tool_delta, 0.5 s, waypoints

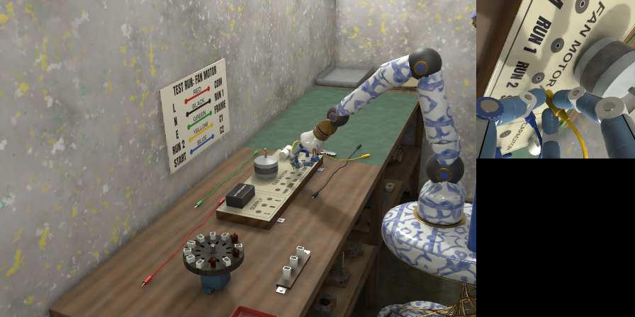R 157 781 1693, -56 77 31, -69 -64 33, 12, tips 0 -20 147, 11 -1 143, -11 0 143. Base. Camera 866, -2 41 91, 100 6 0

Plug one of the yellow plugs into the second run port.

R503495505500501501497t500499500i481498490m519498490 B500500500
